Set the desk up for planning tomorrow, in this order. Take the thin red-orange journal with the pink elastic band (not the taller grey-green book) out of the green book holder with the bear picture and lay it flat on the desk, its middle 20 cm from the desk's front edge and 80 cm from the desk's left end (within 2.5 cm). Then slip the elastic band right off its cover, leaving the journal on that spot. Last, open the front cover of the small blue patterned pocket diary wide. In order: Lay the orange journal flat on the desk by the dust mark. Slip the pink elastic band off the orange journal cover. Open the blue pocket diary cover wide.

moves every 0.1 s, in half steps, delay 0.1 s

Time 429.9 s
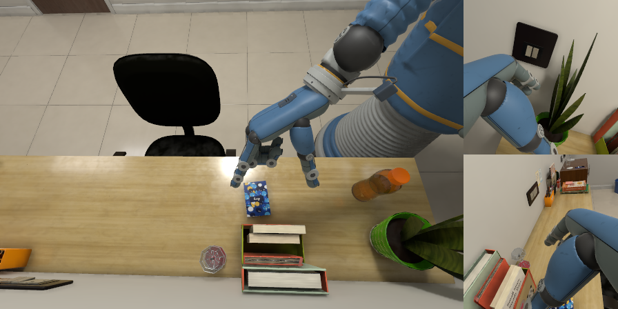C568 R520626280502580441400503501110t526482696i527667697m511570620r481565607e621514381 L646614289434567465461508592153t526517696i537333699m507332700r478331694e726499293

R488496380526502506500
R487496385525502505500e478620421
R489496402519502505500e472618434
R493496424513502506500e470604449
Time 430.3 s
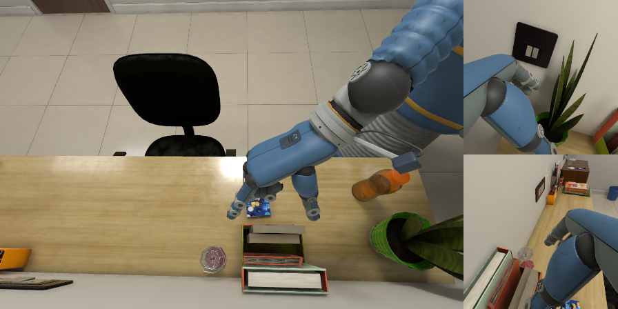C568 R518627261501589455400502502110t526482696i527667697m511570620r481565607e618529370 L646614289434567466461508592153t526517696i537333699m507332700r478331694e726499293

R495496454508502506500e477580465
Re484550479
hold
R499496502
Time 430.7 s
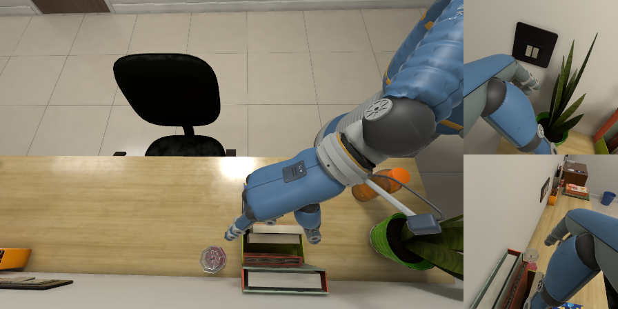C568 R517627253499592460400500503110t527482696i527667697m511570620r481565607e617537366 L646614289434567466461508592153t526517696i537333699m507332700r478331694e726498293

hold
hold
R503506490500498500500
R508518478
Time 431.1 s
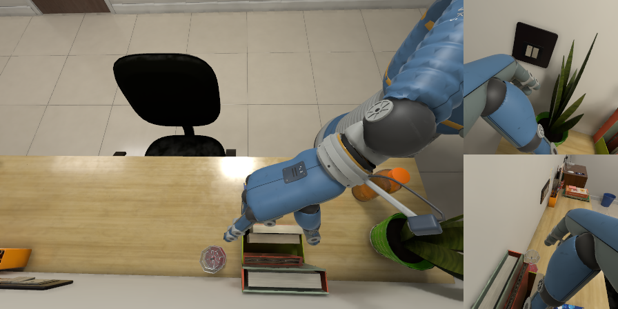C568 R517627253498591459400500503110t527482696i527667697m511570620r481565607e617537366 L646614289434567466461508592153t526517696i537333699m507332700r478331694e726498293

R515532460503498500500
R518544447503498500500
R518552447503498500500
R517556455503498500500
